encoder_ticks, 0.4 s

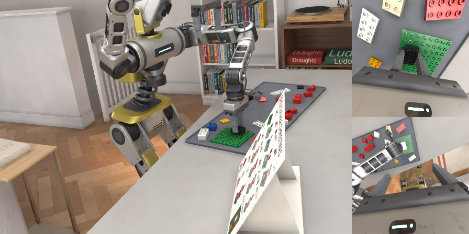R joints 151 14 -121 75 -32 98 -132, 394 -75 429, 0 0 -100, 0 -100 0, 110. L joints 94 9 -111 86 96 -70 76, 436 -4 36, 0 0 -100, 2 -100 0, 30. Torso joints 353. Base. Camera 1234 -1235 717, -62 69 -38, 77 62 -13
3768,2211,667,2907,1683,3168,551,110,3116,2156,788,3024,3138,1247,2912,30,353,0,0,2048

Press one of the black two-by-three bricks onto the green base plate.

3767,2210,667,2901,1684,3171,549,110,3113,2158,786,3031,3131,1251,2919,0,351,0,0,2048
